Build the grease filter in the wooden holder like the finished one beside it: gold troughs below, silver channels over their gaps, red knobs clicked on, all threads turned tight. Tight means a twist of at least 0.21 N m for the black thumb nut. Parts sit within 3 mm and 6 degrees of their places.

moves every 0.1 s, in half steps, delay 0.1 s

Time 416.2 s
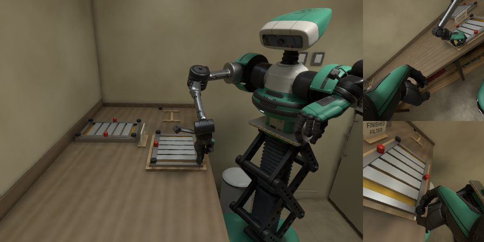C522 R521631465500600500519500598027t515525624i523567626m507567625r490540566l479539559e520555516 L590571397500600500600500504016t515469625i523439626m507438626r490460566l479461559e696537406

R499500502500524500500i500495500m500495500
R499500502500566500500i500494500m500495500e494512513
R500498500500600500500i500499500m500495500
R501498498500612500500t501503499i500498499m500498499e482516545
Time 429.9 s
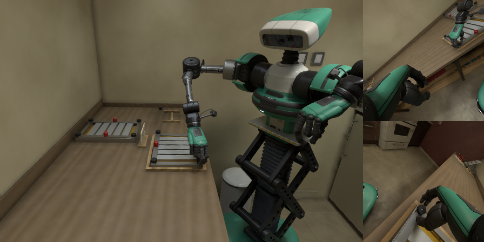C522 R522631466500600501539501408034t515522624i524572625m506572626r490540566l479539559e515558565 L590571397500600500600500504016t515469625i523439626m507438626r490460566l479461559e696537406

R500500500498432499500
R501498498498468499500
hold
hold
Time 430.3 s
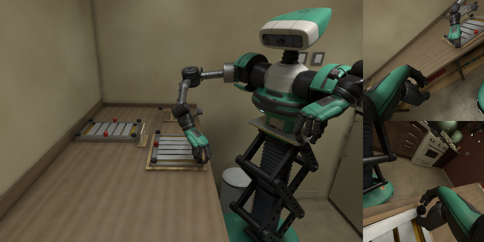C522 R522631466501600500571500430034t515522624i524572625m506572626r490540566l479539559e514563560 L590571397500600500600500504016t515469625i523439626m507438626r490460566l479461559e696537406

R500500500499504502500t500501500i500498500m500497499
Rt500505500i500495500m500494499
R500500500500506500500
R500500500500510500500t500504500i500495500m500495500
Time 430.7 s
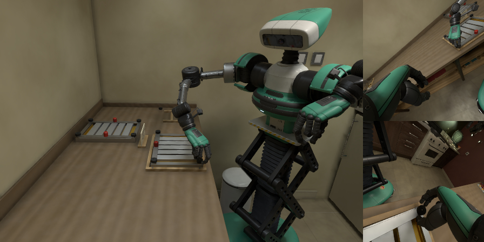C522 R522631466500600500570500429029t515525624i524569625m506568625r490540566l479539559e514563561 L590571397500600500600500504016t515469625i523439626m507438626r490460566l479461559e696537406

R500500500500532500500t500504500i500495500m500496500
R499498502500556500500t500504500i500495500m500498500
R499498502500568500500t500499500i500495500m500501500
R499500502500566500500t501504499i499498499m500497499
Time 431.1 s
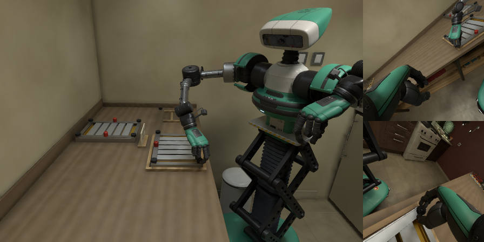C522 R522631466500600500548500412022t515528624i524564626m507567626r490540566l479539559e515561567 L590571397500600500600500504016t515469625i523439626m507438626r490460566l479461559e696537406

R500498500500544500500t502514496i498493498m499490497r500500498l500500498
Rt503525492i497489496m499486495r500500497
Rt503527490i498486495m499484493l501500497
Rt503527490i498487495m500484493r500500497
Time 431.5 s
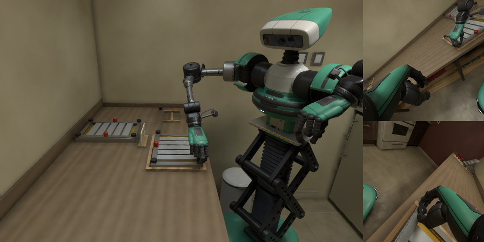C522 R522631466500600500524500403018t515530624i524562625m506566626r490540563l479539557e516559569 L590571397500600500600500504016t515469625i523439626m507438626r490460566l479461559e696537406

R496498499500506500500r500500497l501500497
R498500499500530500500
R503500499500556500500i497488496r500500497l500500498e507520517
R503500499501576498500l500500498e512552519
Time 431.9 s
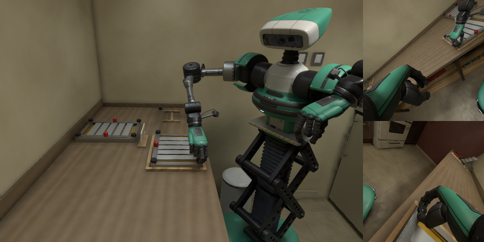C522 R522631466500600500511500401017t514531624i525560624m507566626r491540560l480539555e516560571 L590571397500600500600500504016t515469625i523439626m507438626r490460566l479461559e696537406

R499498497501590498500t505523491i498492497r500501497l500500498e513564506
R494496498500580500500t507519494i498495499m498485495l500501498
R494496498497546501500t510521493i498495498m498483493
R496498501499516502500t511523492i498494498m497481492r499501499l500501499
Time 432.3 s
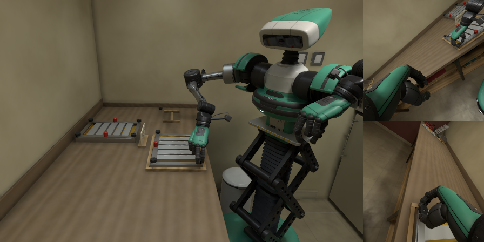C522 R523631465500600500458500409016t509532623i523557624m508568626r491541557l479540552e518569571 L590571397500600500600500504016t515469625i523439626m507438626r490460566l479461559e696537406

R497498501t512525490i499493497m498480491l500501499
Rr499501499
Rr500501499l500501499
R498498499500510500500
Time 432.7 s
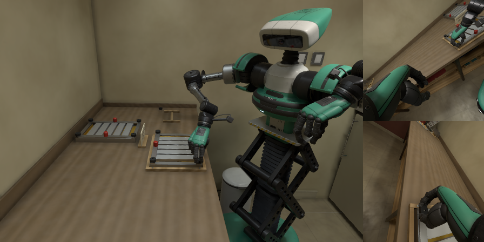C522 R523631465500600500456500410015t510532623i524557624m507567626r490541557l478541551e518570571 L590571397500600500600500504016t515469625i523439626m507438626r490460566l479461559e696537406

R500498500500528500500t513525491m498479491r500502499
R501498498500534500500
hold
Rt508523491i499494498m498477490
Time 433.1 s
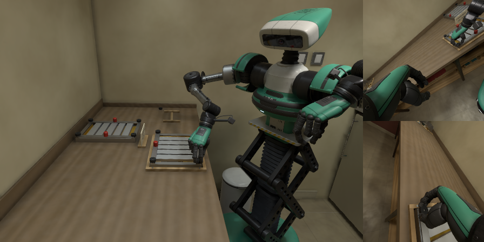C522 R523631464500600499442499418006t519538622i523553623m507566626r490543556l478542551e518572568 L590571397500600500600500504016t515469625i523439626m507438626r490460566l479461559e696537406

Rt497515494i499493498m499484494
Rt496513494i498491497m498485494
Rt496511495i498492497m498487494r500500501
R502500507503498499500t495499500i499501500m499495497r500499502l500499501
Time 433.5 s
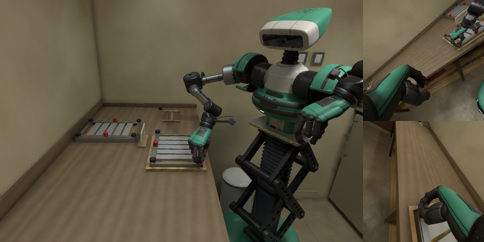C522 R523631464499600499442499419000t521546620i523555624m507562626r490543556l478542551e518572568 L590571397500600500600500504016t515469625i523439626m507438626r490460566l479461559e696537406

R499502508503496499500t494483503i501511501m500505498r500499505l501498506
R495500509500494500500t494477504i501515501m499509499r500498506l501498505
R493500508500478500500t493474504i501513501m499509499r500499504l501499507
R491504507502444501500t492477503m499506501r500500502e500470525
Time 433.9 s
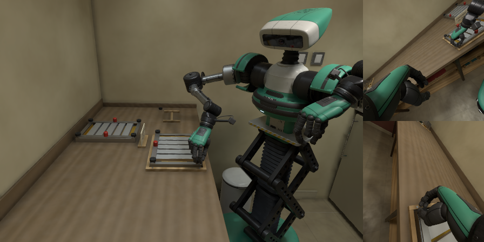C522 R522631464500600499444499417020t519532623i524567625m507568625r490542561l479539556e518571569 L590571397500600500600500504016t515469625i523439626m507438626r490460566l479461559e696537406

R494504504502416501500t497490501m500502501r500500502l500500503e495454520
R494498500500410500500t500501500
R496498499498414499500m500499500r500500502
R499498497498418499500r500500502
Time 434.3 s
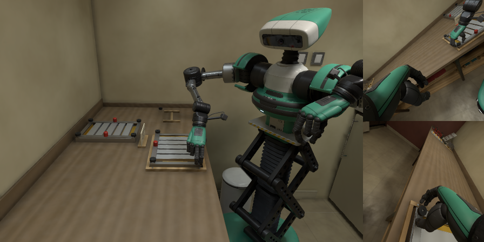C522 R521632466499600501496501400037t514519625i524571625m506572626r490541563l479539559e517564571 L590571397500600500600500504016t515469625i523439626m507438626r490460566l479461559e696537406

R501498498498418499500t501502500
R501496498498414499500r500499501
R500498500498406499500r500499501
R500500500500396500500
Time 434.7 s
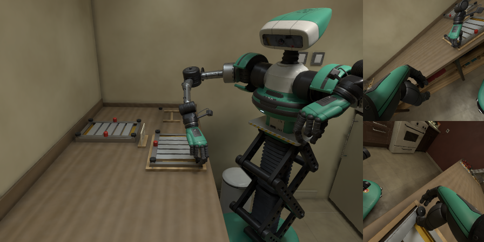C522 R521631465500600500553500415034t515522624i524571625m506572625r490541565l479539559e515566563 L590571397500600500600500504016t515469625i523439626m507438626r490460566l479461559e696537406

R501500498500390500500e492512406
R501500498500388500500
R501500498499388502500
R502502501499392502500e507494399
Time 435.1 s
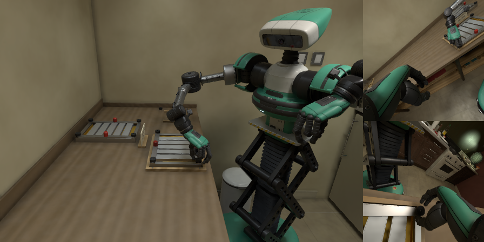C522 R521631465500600500597500477034t515522624i524571625m506572625r490540566l479539559e515568544 L590571397500600500600500504016t515469625i523439626m507438626r490460566l479461559e696537406

R500500500501424503500
hold
R499500502502494501500
hold
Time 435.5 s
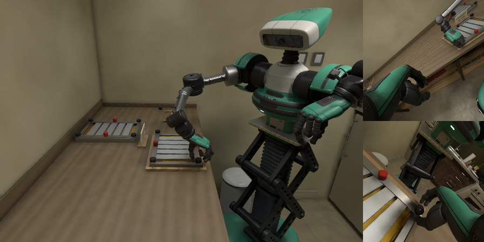C522 R521631465500600500598500520034t515522624i524571625m506572625r490540566l479539559e515567535 L590571397500600500600500504016t515469625i523439626m507438626r490460566l479461559e696537406

Rt500502500i500499500m500498500
Rt500505500i500496500m500495500
R500500500499504502500t500505500m500495500
R500500500499506502500t500505500i500496500m500495500
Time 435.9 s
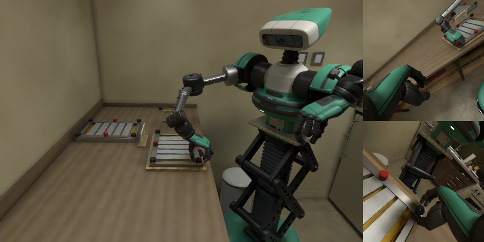C522 R521631465500600500598500519029t515525625i524569625m506569625r490540566l479539559e515567535 L590571397500600500600500504016t515469625i523439626m507438626r490460566l479461559e696537406

R500502500500508500500t500500499i500496500m500495500
R500500500500526500500t500499500i500496501m500495500
R500500500500552500500i500496500m500495500
R499498502500566500500i500495500m500495500
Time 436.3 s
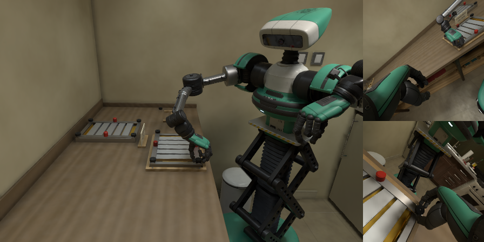C522 R521631465499600500600501505023t515525624i524564626m506563625r490540566l479539559e515568540 L590571397500600500600500504016t515469625i523439626m507438626r490460566l479461559e696537406

R499498502501568498500i500494500m500495500e495498564
R499498502499548497500i500499500m500494500
R500500500498522499500t502511498i499496499m500496498
R500500500t503522494i498492496m500492495r500500497l500500498
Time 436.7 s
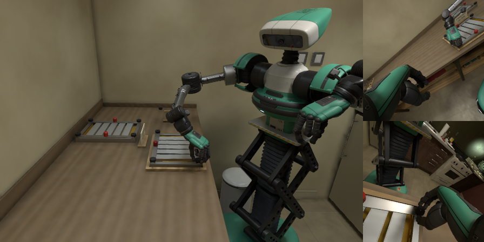C522 R521631465500600500594500466022t514523625i524562626m506559627r490540566l479539559e514568549 L590571397500600500600500504016t515469625i523439626m507438626r490460566l479461559e696537406

Rt504532489i497487494m499487492l501500497
R500500500500502500500i497486494
R500498500500532500500i497485495m499487494r500500497l501501497
R499498497500568500500r500500497
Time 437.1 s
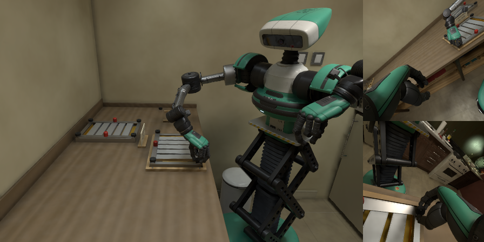C522 R521632465500600500593500463018t514527624i524561625m505558625r490540563l479539557e514568552 L590571397500600500600500504016t515469625i523439626m507438626r490460566l479461559e696537406

R498498499500592500500l500500498e504486575
R498498499500594500500r500500497l500500498
R498496499498566499500t510528490l500500498
R496496499498530499500t514528491m499486493r500501497l500501498
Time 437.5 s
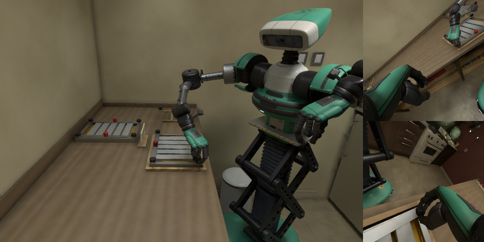C522 R521632465500600501556501417015t505529623i524558625m506559625r490540559l479540554e515565565 L590571397500600500600500504016t515469625i523439626m507438626r490460566l479461559e696537406

Rt517528491i498489496l500501498
R498496499500502500500
R500496500500504500500t517527490i497487494r499501499
R502498501500524500500
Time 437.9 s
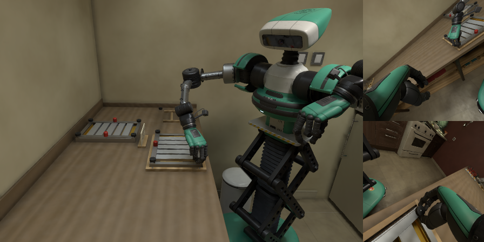C522 R520632465500600500550500414013t507530623i525560625m504556624r491541557l479541552e515565565 L590571397500600500600500504016t515469625i523439626m507438626r490460566l479461559e696537406

R502498501500548500500t517527490i496485494m501489495r499501499l500501499
R502498501500564500500
R503496499500566500500t519526490i496484494m501490495r500501499
R503496499500548500500e502486513
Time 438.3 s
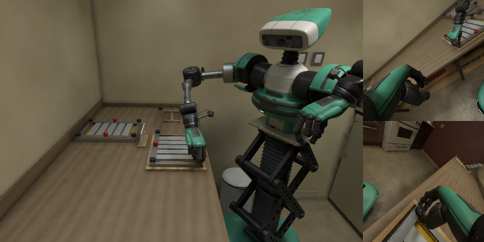C522 R519632465500600500519500402009t509532623i525561625m505552623r490542556l478542551e516563570 L590571397500600500600500504016t515469625i523439626m507438626r490460566l479461559e696537406

Ri495481492m500501500
R506496500500506500500i495480491m500504502r500501500
Rt516521492i495481492m500499500
hold
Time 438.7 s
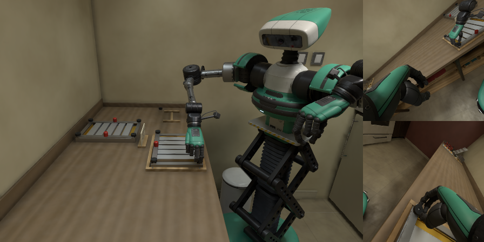C522 R519632465500600499504499400006t510534623i524561625m505549621r490543556l478542551e516562571 L590571397500600500600500504016t515469625i523439626m507438626r490460566l479461559e696537406

Rt514519494i497484494m500497499
R506496500500498500500t507508498i500493498m500501500
R510498501501496498500t498500500i502501500m500503501
R512498502503494499500t498499499i501502500m500504501
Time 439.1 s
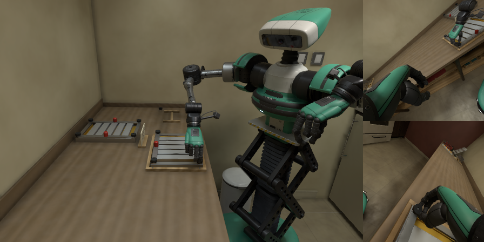C522 R519632465500600499505499400006t512533623i523561625m505547620r490543556l478542551e516562571 L589571397500600500600500504016t515469625i523439626m507438626r490460566l479461559e696537406

R509498505502492501500t499499499i501502500m500504501
R504500506502470501500t501498500i500502500m500504501
R502500507502444501500t502496500i500504500m500507501
R501500504502424501500t504489501i500509499m500519502r500500503l500499501
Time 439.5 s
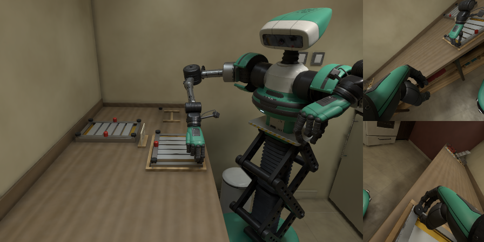C522 R520631465500600500519500402013t509531623i524565626m505551621r490543556l478542551e516562569 L590571397500600500600500504016t515469625i523439626m507438626r490460566l479461559e696537406

R503502503500408500500t505492501i499509499m501524503r500498506l501498505
R504502501500396500500i499507499m501524503r500496505l500498504
R500498500498390499500i499503500m501508502r500498505l501498506e491516415
R501498498500390500500t501500501i500498500m500498501r500501503
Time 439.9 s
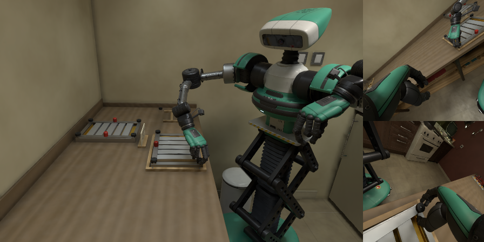C522 R520632466500600500576500435039t514522624i523575625m506576624r490540561l478540555e514567557 L590571397500600500600500504016t515469625i523439626m507438626r490460566l479461559e696537406

R500500500500390500500i501496501r500501503l501500504
R500502500499388502500i501496500m500496500r500500502l500500502e505498394
R498500499501388503500i500498500
R498500499501390504500r500499501
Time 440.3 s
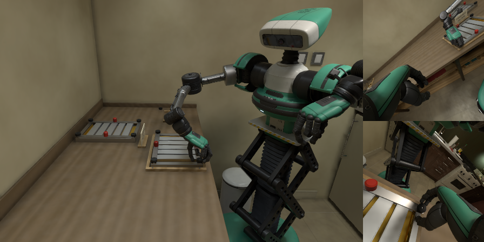C522 R520632466501600499600499508035t514522625i524572625m506572625r490541565l479539559e515567536 L590571397500600500600500504016t515469625i523439626m507438626r490460566l479461559e696537406

R499500502501390503500e520486418
R497500501501396503500r500500501
R497500501501432503500
R497502501501472503500
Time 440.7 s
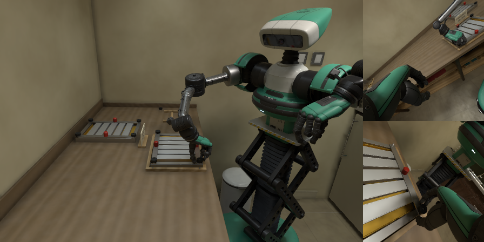C522 R520631466501600500566500575034t514522625i524571625m506571625r490540566l478539559e519565523 L590571397500600500600500504016t515469625i523438626m507438626r490460566l479461559e696537406

R497500501
hold
hold
hold
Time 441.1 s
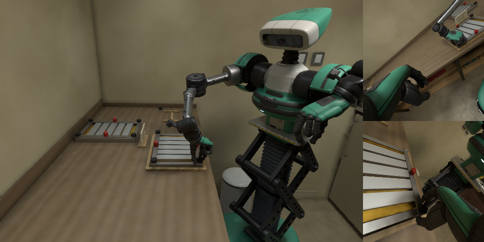C522 R520631466500600500564500577034t514522625i524571625m506572625r490540566l478539559e519565523 L590571397500600500600500504016t515469625i523438626m507438626r490460566l479461559e696537406

R500500500499502502500t501506500i500495500m500495500
R500500500500506500500
R500500500500506500500m500501500
R498502499500510500500t500505500i500495500m500501500
R498500499500532500500t500505500i500495500
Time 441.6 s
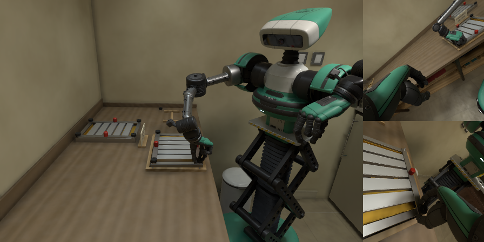C522 R520632466500600500567500574026t515528625i524567625m506571626r490540566l478539559e519565523 L590571397500600500600500504016t515469625i523439626m507438626r490460566l479461559e696537406

R500500500500556500500i500501500e490504530
R500500500500568500500t500505500i500501500
R500498500500566500500t500505500
R500498500500544500500
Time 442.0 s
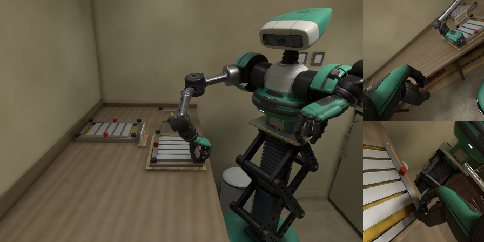C522 R520632466500600501590500544021t515533625i524567626m506572626r490540566l478539559e516566531 L590571397500600500600500504016t515469625i523439626m507438626r490460566l479461559e696537406

Rt500501499i499498499m500498499
R501500498498502499500t501511496i499493498m500493498r500500499l501500499
Rt502521492i498488497m499488496r500500497l501500497
R501498498500506500500t503528488i498485496m499485495
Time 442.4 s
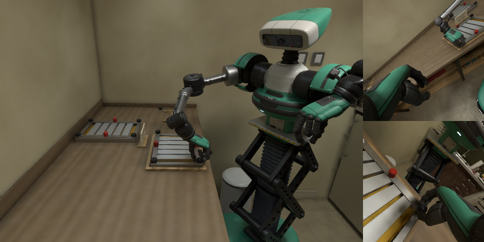C522 R520632466500600500595500531019t515535624i524567625m507572625r490540566l479539559e516567533 L590571397500600500600500504016t515469625i523439626m507438626r490460566l479461559e696537406

R502498501500538500500r500500497e493498533
R503498503500574500500r500500497l501500497
R504498506498594499500t506527489
R505498504498592499500t509527488m499484494r500500497e493498593
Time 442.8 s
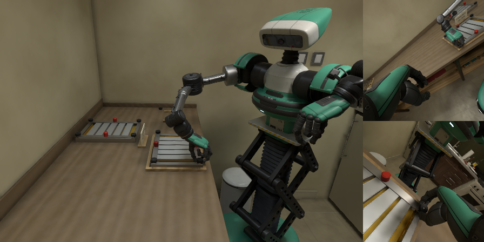C522 R520632467499600501600501497017t509536624i525563625m506572626r490540562l479539555e514568544 L590571397500600500600500504016t515469625i523439626m507438626r490460566l479461559e696537406

R506496502499560497500t513527488i497490496r500500497l500500498
R503496499499526497500t516527488i498492497
R501496496500506500500t510525489i499495498m500483494r500501497l500501498
hold
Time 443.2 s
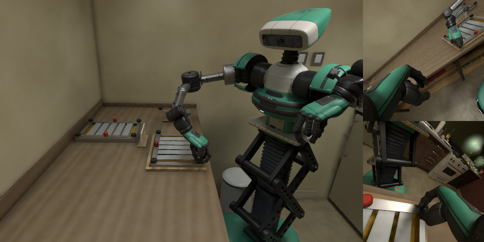C522 R521632468500600500593500463013t513538623i523559624m506572626r490540559l479539553e514567552 L590571397500600500600500504016t515469625i523439626m507438626r490460566l479461559e696537406

hold
R504496499500534500500
R506496502500570500500r499501499l500501499
R508496503500588500500e507486577
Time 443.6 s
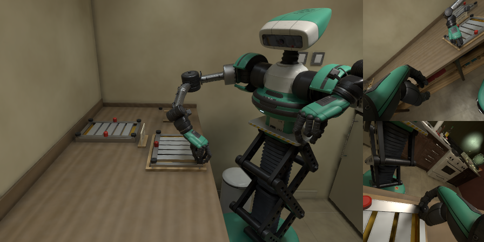C522 R521632468500600501586500449012t514538623i524558623m508572626r490541557l479540552e515567558 L590571397500600500600500504016t515469625i523439626m507438626r490460566l479461559e696537406

R507496498498584499500t503520491m498480492e509480567
R501498496498554499500t498515493i499493498m498486495r500502499l500501500
Ri498491497
R491498501499504502500i498489497l500501500
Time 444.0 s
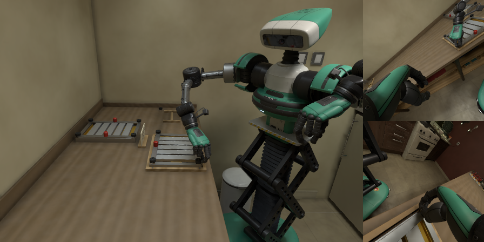C522 R524632467501600500554499416000t518552619i524560624m506563624r490543556l478541551e516564567 L590571397500600500600500504016t515469625i523439626m507438626r490460566l479461559e696537406

R490498503t500511495m499491497
Rm500491496
Ri498489496
R489500502501498503500t500501499i499494498m500494497r500499502l500499501
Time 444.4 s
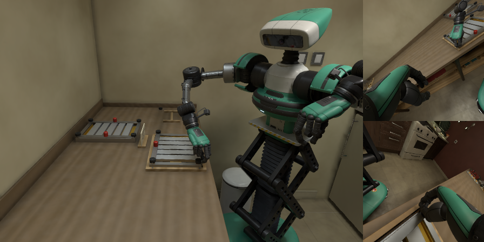C522 R524632467501600499553499415000t517554619i524560625m507564624r490543556l478542551e516564567 L590571397500600500600500504016t515469625i523439626m507438626r490460566l479461559e696537406

R489500501501496503500t498483504i500504500m499502500r500499504l501498505
R489500496501494503500t497470506i500511501m499507501r500496507l501497506
R487500494499488502500t497469506m500508501r500498508l501498507
R486504493501454503500t494468505
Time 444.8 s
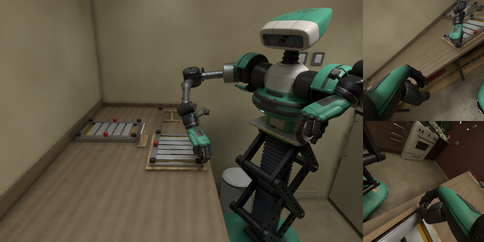C522 R523631466500600500557500418021t518532624i523568625m506569625r490540563l479539557e515564565 L590571397500600500600500504016t515469625i523439626m507438626r490460566l479461559e696537406

R493504489502414501500t495480500l500500502
R497502490500392500500t499496500l500500501e493512398
R502500494500388500500t500504500r500500501e498504396
R503500499499390502500
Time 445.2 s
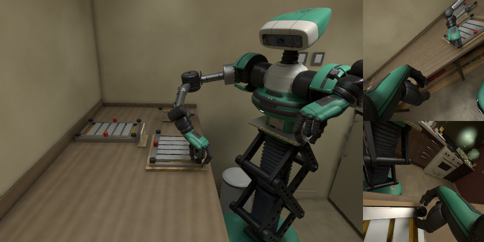C522 R521632465500600499596500471038t514518625i523571626m507572625r490540566l479539559e514567548 L590571397500600500600500504016t515469625i523439626m507438626r490460566l479461559e696537406

R502500501501390503500
R499500502501388503500e516486400
R499500502502388501500t500503499
R500500500501388503500
